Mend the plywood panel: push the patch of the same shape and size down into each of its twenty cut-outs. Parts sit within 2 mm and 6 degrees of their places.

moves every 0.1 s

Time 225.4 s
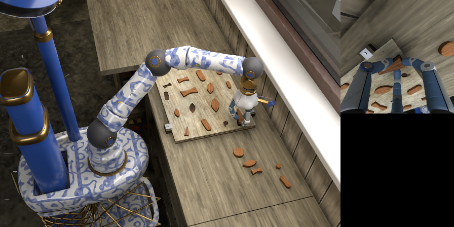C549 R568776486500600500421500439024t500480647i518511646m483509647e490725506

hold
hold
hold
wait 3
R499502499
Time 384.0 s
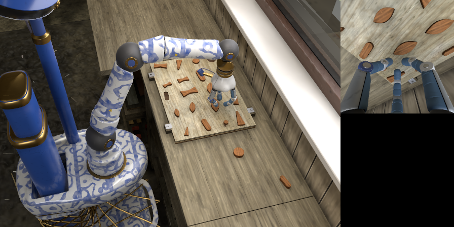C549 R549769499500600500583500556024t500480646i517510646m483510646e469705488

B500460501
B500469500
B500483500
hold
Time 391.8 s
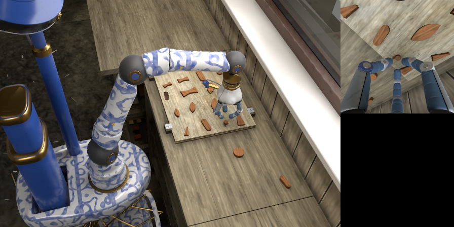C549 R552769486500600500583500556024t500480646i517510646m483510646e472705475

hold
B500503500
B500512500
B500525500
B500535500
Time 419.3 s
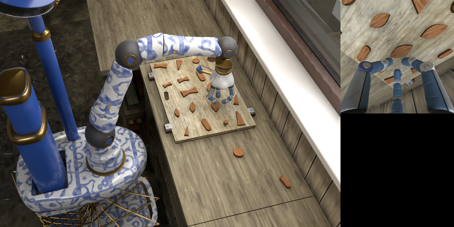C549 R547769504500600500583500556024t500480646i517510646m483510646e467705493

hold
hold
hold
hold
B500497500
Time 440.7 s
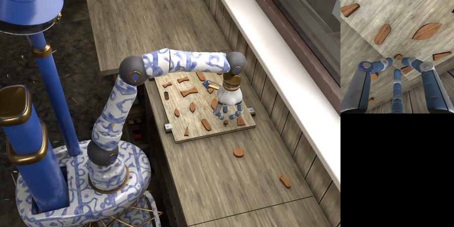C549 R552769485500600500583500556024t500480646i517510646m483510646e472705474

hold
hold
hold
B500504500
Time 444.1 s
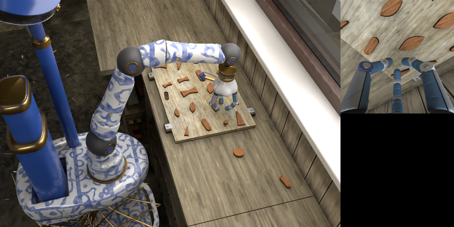C549 R549769496500600500583500556024t500480646i517510646m483510646e469705487

B500525500
B500512500
hold
hold
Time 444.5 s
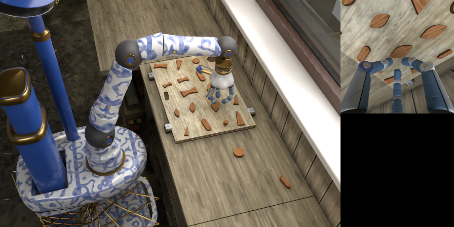C549 R547769504500600500583500556024t500480646i517510646m483510646e467705493

hold
hold
hold
B500497500
B500486500
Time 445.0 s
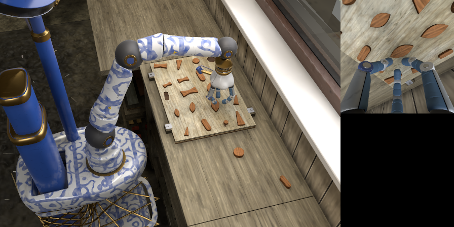C549 R547769504500600500583500556024t500480646i517510646m483510646e467705493

B500472500
B500462500
B500461500
B500468500
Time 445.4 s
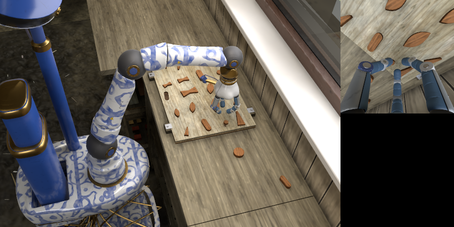C549 R550769492500600500583500556024t500480646i517510646m483510646e471705479

B500483500
hold
hold
hold
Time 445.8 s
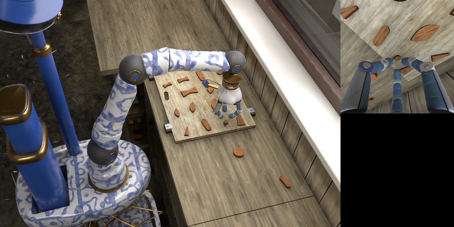C549 R552769486500600500583500556024t500480646i517510646m483510646e472705475

hold
hold
B500502500
B500510500
B500523500
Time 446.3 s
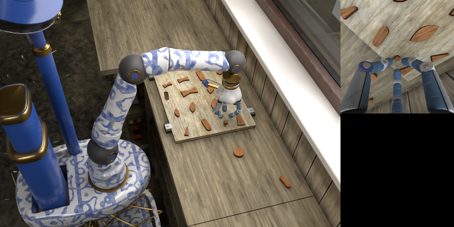C549 R552769487500600500583500556024t500480646i517510646m483510646e471705476

B500533500
B500537500
B500532500
B500522500
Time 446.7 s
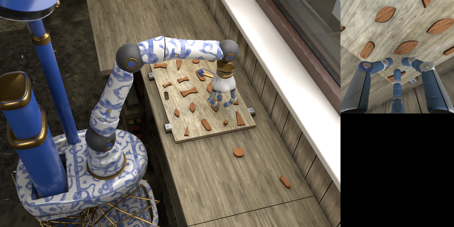C549 R548769500500600500583500556024t500480646i517510646m483510646e468705490

hold
hold
hold
hold
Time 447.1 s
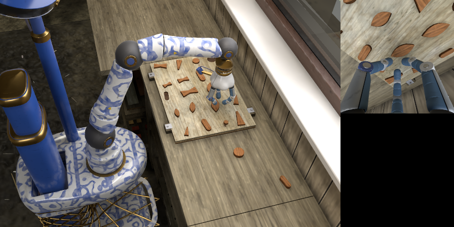C549 R547769503500600500583500556024t500480646i517510646m483510646e467705492

hold
hold
B500498500
B500489500
B500474500
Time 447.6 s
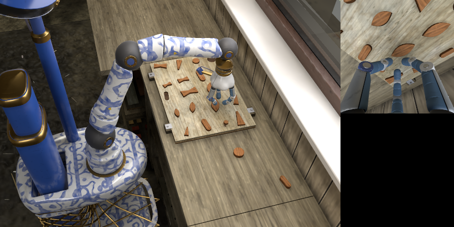C549 R548769502500600500583500556024t500480646i517510646m483510646e468705491

B500463500
B500461499
B500468499
B500482500
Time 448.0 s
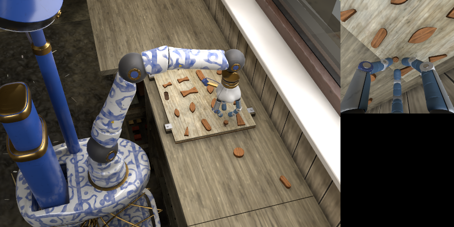C549 R552769486500600500583500556024t500480646i517510646m483510646e472705476

hold
hold
hold
hold
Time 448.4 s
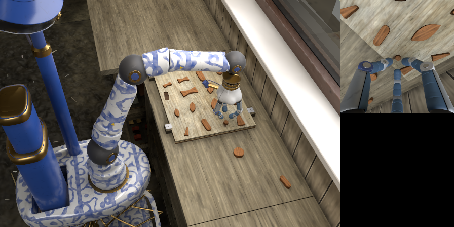C549 R552769486500600500583500556024t500480646i517510646m483510646e472705475

hold
B500501500
B500509500
B500521500
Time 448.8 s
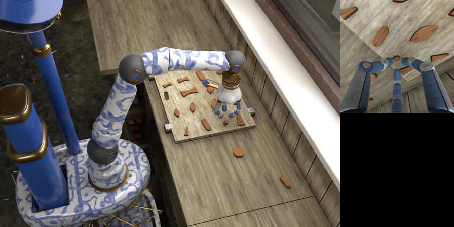C549 R551769488500600500583500556024t500480646i517510646m483510646e472705476

B500532500
B500537500
B500533500
B500523500
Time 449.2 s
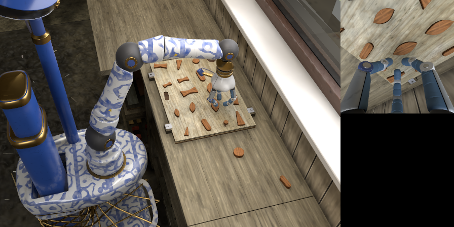C549 R547769502500600500583500556024t500480646i517510646m483510646e468705490

hold
hold
hold
hold
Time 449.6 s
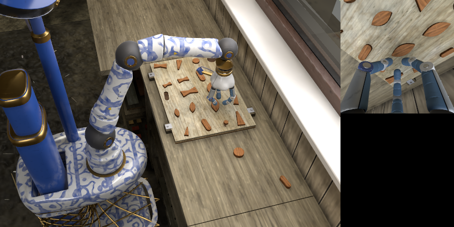C549 R547769503500600500583500556024t500480646i517510646m483510646e467705492

hold
hold
B500498500
B500490500
B500476500
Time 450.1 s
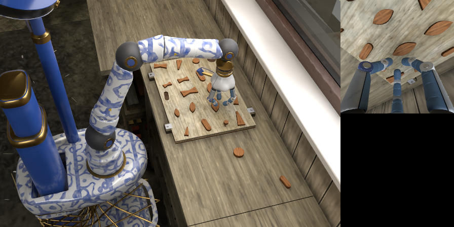C549 R548769501500600500583500556024t500480646i517510646m483510646e468705490

B500464500
B500461501
B500468501
B500483500
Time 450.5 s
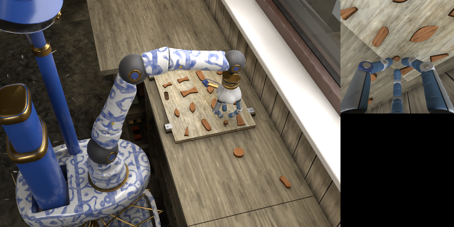C549 R552769487500600500583500556024t500480646i517510646m483510646e472705476

hold
hold
hold
hold
hold
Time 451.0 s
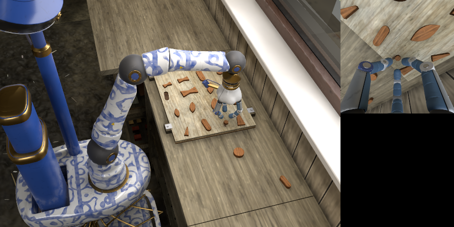C549 R552769486500600500583500556024t500480646i517510646m483510646e472705475

B500502500
B500510500
B500523500
B500533499
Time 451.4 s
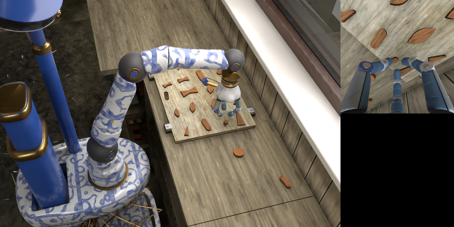C549 R551769490500600500583500556024t500480646i517510646m483510646e471705479

B500537499
B500533499
B500523500
hold
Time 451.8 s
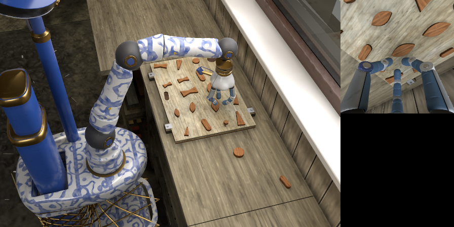C549 R547769504500600500583500556024t500480646i517510646m483510646e467705493

hold
hold
hold
hold
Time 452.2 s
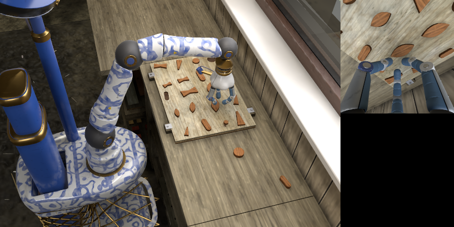C549 R547769504500600500583500556024t500480646i517510646m483510646e467705493

hold
B500498500
B500490500
B500476500
B500463500
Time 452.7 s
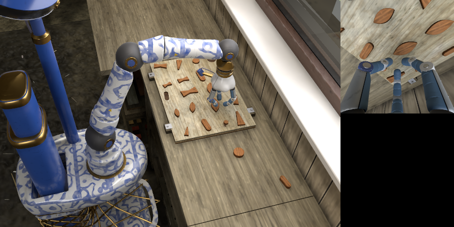C549 R548769499500600500583500556024t500480646i517510646m483510646e468705488

B500459500
B500466500
B500480500
hold
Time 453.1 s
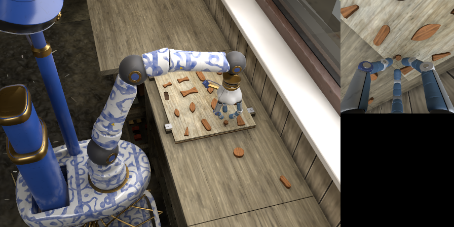C549 R552769485500600500583500556024t500480646i517510646m483510646e472705474

hold
hold
hold
hold
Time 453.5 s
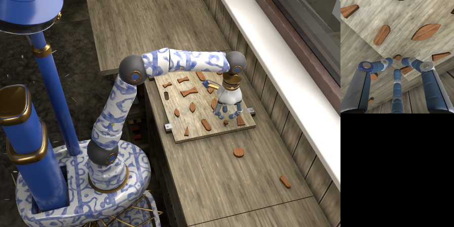C549 R552769485500600500583500556024t500480646i517510646m483510646e472705474

hold
B500504500
B500514500
B500526500
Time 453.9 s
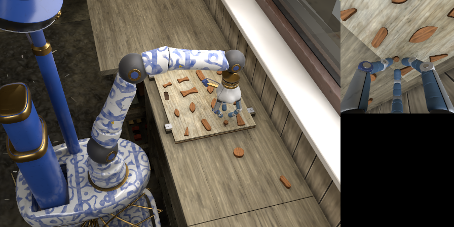C549 R551769489500600500583500556024t500480646i517510646m483510646e471705477

B500535500
B500537500
B500532500
B500520500
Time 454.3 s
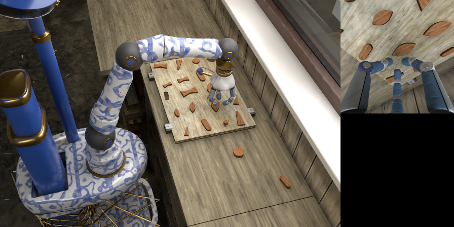C549 R548769502500600500583500556024t500480646i517510646m483510646e468705491

hold
hold
hold
hold
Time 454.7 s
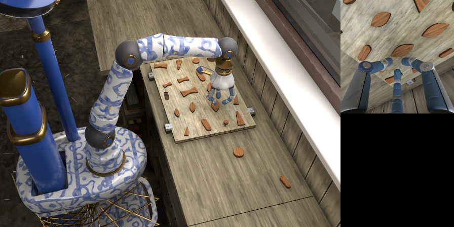C549 R547769504500600500583500556024t500480646i517510646m483510646e467705493

hold
B500493500
B500480500
B500466500
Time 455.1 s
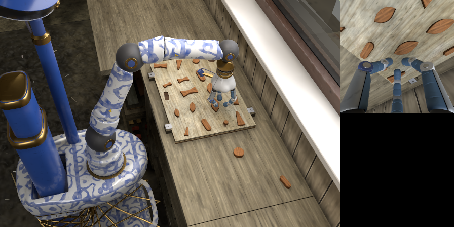C549 R549769498500600500583500556024t500480646i517510646m483510646e468705489

B500460501
B500463501
B500475500
hold
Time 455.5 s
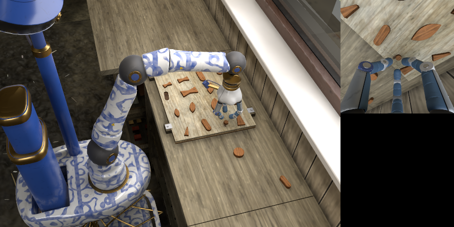C549 R552769485500600500583500556024t500480646i517510646m483510646e472705475

hold
hold
hold
hold
hold
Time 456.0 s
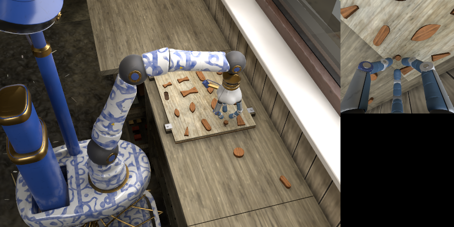C549 R552769486500600500583500556024t500480646i517510646m483510646e472705475

B500502500
B500510500
B500522500
B500533501
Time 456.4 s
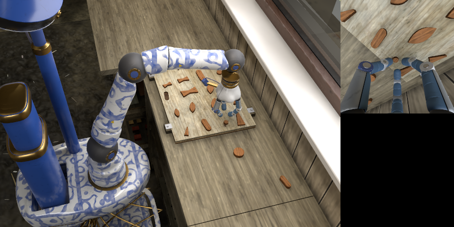C549 R551769490500600500583500556024t500480646i517510646m483510646e471705479

B500537501
B500534500
B500524500
hold
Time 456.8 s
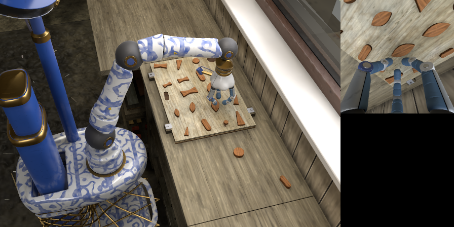C549 R547769503500600500583500556024t500480646i517510646m483510646e467705493

hold
hold
hold
hold
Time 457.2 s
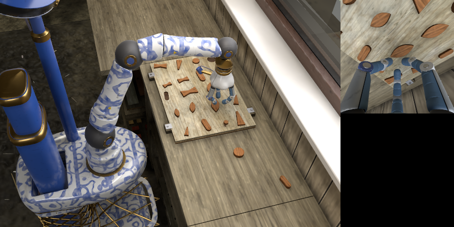C549 R547769504500600500583500556024t500480646i517510646m483510646e467705493

hold
B500496500
B500484500
B500470500
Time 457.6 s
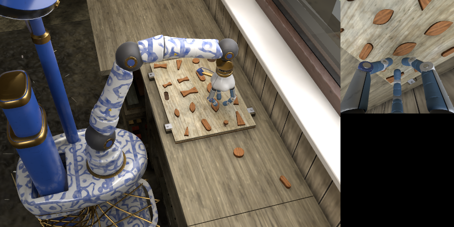C549 R548769502500600500583500556024t500480646i517510646m483510646e468705490

B500461499
B500461499
B500470499
B500485500
